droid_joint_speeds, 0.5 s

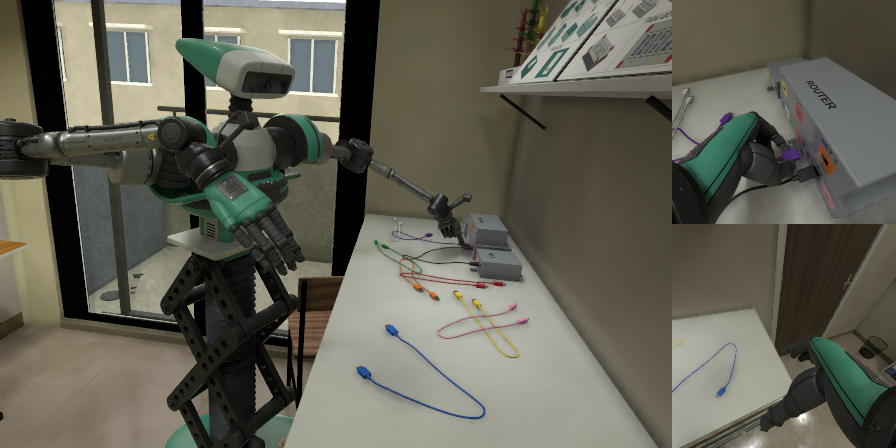R joints 68 106 -51 127 94 -54 57, 416 -336 321, 15 44 -88, 94 -34 -1, 96, tips 15 -12 123, 21 106 124, 4 106 125, -13 107 122, -28 104 102. L joints 42 81 -67 67 39 -52 139, 413 756 39, 48 20 -85, 40 -92 1, 6, tips 15 -32 124, 15 -62 126, 7 -44 67, -10 -42 60, -22 -41 54. Torso joints 341. Base. Camera 851 -860 568, -50 81 -29, 84 54 5

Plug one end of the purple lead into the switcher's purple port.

[0.00, 0.00, 0.00, 0.00, 0.00, 0.00, 0.00, 0.00, 0.000, 0.000, 0.000, 0.000, 0.000, 0.000, 0.000, 0.000, 0.000, 0.000, 0.000, 0.000, 0.000, 0.000, 0.000, 0.03, -0.05, 0.02, -0.09, 0.00, 0.01, -0.07, 1.00, 0.000, 0.000, 0.000, 0.000, 0.000, 0.000, 0.000, 0.000, 0.002, 0.000, 0.001, 0.002, 0.000, 0.000, 0.000, 0.000, 0.000, 0.000, 0.000]
